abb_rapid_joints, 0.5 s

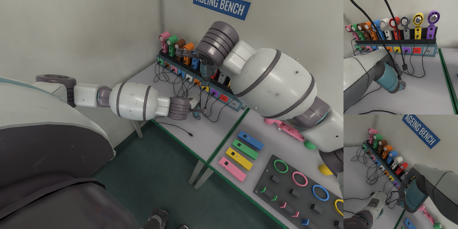R joints 74 12 -71 112 32 -103 68, 579 172 311, 2 -5 -100, 98 20 1, 0, tips 24 45 133, 28 61 134, 9 56 79. L joints 44 55 -68 123 8 -67 106, 569 166 85, 19 -32 -93, -91 -41 -4, 12, tips 21 -35 153, 23 -80 155, 9 -55 93. Torso joints 555. Base. Camera 107 39 743, 48 31 -82, 54 -84 0
T_ROB_R: MoveAbsJ [74.2,12.4,-71.3,112.4,31.6,-102.8,68.4], vmax, fine, tool0;
T_ROB_R: g_MoveTo 0.0;
T_ROB_R: Set_thumb [23.8,44.9,133.1];
T_ROB_R: Set_index [28.5,60.6,134.5];
T_ROB_R: Set_middle [8.7,55.6,78.5];
T_ROB_L: MoveAbsJ [44.2,55.4,-68.5,122.8,8.4,-66.7,105.8], vmax, fine, tool0;
T_ROB_L: g_MoveTo 11.7;
T_ROB_L: Set_thumb [21.0,-35.4,153.3];
T_ROB_L: Set_index [23.0,-80.5,155.0];
T_ROB_L: Set_middle [8.9,-54.6,93.3];
Set_torso [554.8];
Set_base [0.0,0.0,0.0];

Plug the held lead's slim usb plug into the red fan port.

T_ROB_R: Set_thumb [25.9,54.6,128.8];
T_ROB_R: Set_index [30.6,52.3,128.7];
T_ROB_R: Set_middle [8.7,55.7,78.4];
T_ROB_L: MoveAbsJ [43.5,55.6,-68.5,123.8,7.6,-67.2,106.2], vmax, fine, tool0;
T_ROB_L: g_MoveTo 11.9;
T_ROB_L: Set_thumb [21.0,-35.8,153.8];
T_ROB_L: Set_index [22.4,-80.6,155.0];
T_ROB_L: Set_middle [8.9,-54.6,93.4];
Set_base [0.1,0.0,0.0];
